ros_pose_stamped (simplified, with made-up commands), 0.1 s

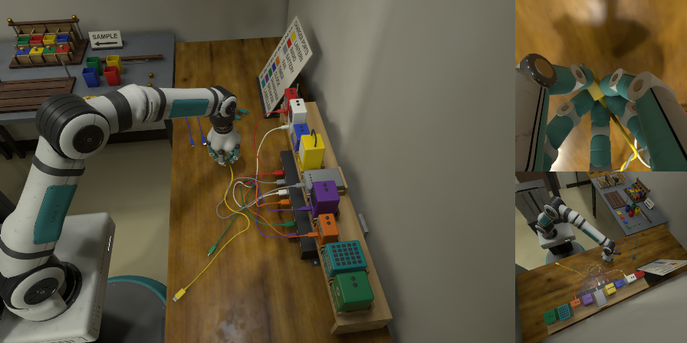R 506 408 37, -1 3 -100, 33 -94 -3, 13, tips 0 -24 145, 12 -4 147, 6 7 146, -6 8 145, -12 -4 147. Base. Camera 511 -348 906, 8 62 -78, 99 -12 1
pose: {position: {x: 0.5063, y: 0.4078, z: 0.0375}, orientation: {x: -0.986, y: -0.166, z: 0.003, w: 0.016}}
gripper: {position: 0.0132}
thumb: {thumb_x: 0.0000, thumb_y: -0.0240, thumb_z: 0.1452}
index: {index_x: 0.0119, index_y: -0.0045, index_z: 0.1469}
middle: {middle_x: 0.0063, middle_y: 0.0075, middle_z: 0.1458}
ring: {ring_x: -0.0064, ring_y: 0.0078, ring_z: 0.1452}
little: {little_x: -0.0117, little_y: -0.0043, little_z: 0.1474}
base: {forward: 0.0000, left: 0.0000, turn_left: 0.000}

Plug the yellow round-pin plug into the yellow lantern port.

pose: {position: {x: 0.5080, y: 0.4074, z: 0.0421}, orientation: {x: -0.988, y: -0.153, z: 0.002, w: 0.037}}
gripper: {position: 0.0000}
thumb: {thumb_x: 0.0000, thumb_y: -0.0192, thumb_z: 0.1432}
index: {index_x: -0.0011, index_y: 0.0005, index_z: 0.1399}
middle: {middle_x: -0.0008, middle_y: -0.0015, middle_z: 0.1398}
ring: {ring_x: -0.0004, ring_y: -0.0002, ring_z: 0.1402}
little: {little_x: 0.0033, little_y: 0.0007, little_z: 0.1394}
